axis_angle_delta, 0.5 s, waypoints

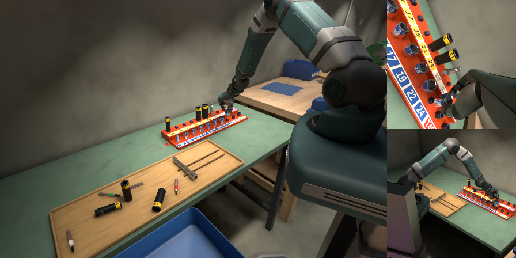R 504 -437 84, -11 -39 -92, 96 -27 0, 15, tips 15 26 125, 15 68 126, 7 45 63. Base. Camera 147 557 554, 44 -75 -49, -87 -49 -3

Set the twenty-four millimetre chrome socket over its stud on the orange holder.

position: -0.1 -0.3 -1.4; rotation: -0.86 -0.13 -0.48 0.5; gripper: 0.0; thumb: 0.1 1.0 -0.2; index: 0.1 -1.0 -0.2; middle: 0.0 0.0 0.0
base: 0.0 0.0 0.0
